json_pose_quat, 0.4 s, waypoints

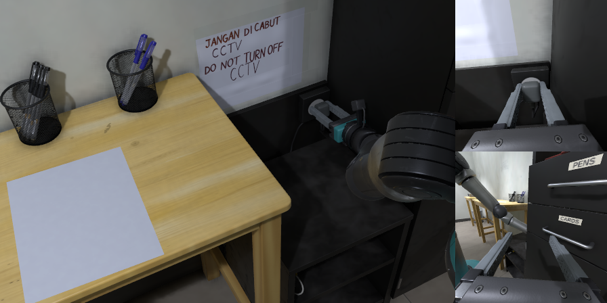R 403 -120 306, -2 100 -7, 100 1 -4, 80. L 581 406 106, 70 70 -16, 71 -71 1, 36. Camera -511 228 994, 67 28 -69, 33 -94 -6
{"right": {"position": [0.403, -0.120, 0.306], "rotation": [0.495, -0.523, -0.511, -0.469], "gripper": 0.080}, "left": {"position": [0.581, 0.406, 0.106], "rotation": [0.245, -0.702, -0.293, -0.601], "gripper": 0.036}}

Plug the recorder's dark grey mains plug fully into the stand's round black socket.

{"left": {"position": [0.579, 0.404, 0.101], "rotation": [0.244, -0.693, -0.289, -0.614], "gripper": 0.033}}
